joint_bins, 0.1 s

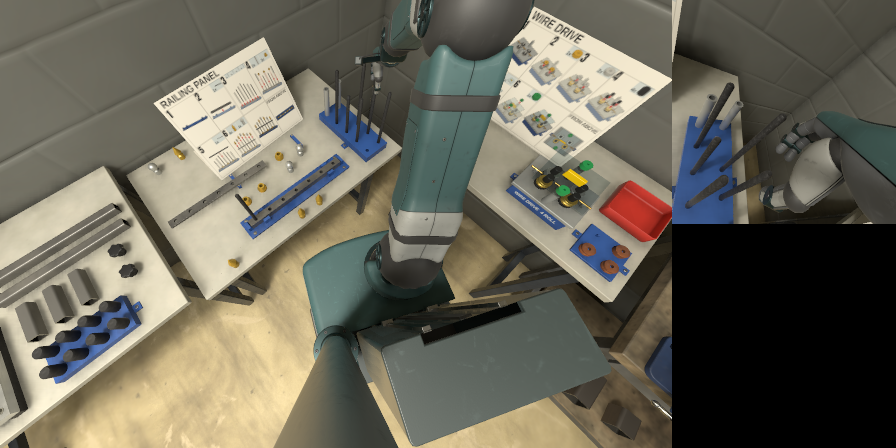R joints 17 25 105 13 0, 625 -158 253, 0 0 -100, 95 -30 0, 46, tips 15 16 124, 24 77 125, 6 77 125. Torso joints 648. Base. Camera -6 157 814, 35 -10 -93, -28 -96 0

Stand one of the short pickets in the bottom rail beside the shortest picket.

128 129 128 126 128 117 128 130 128 128 126 128 128 126 128 128 128 128 128
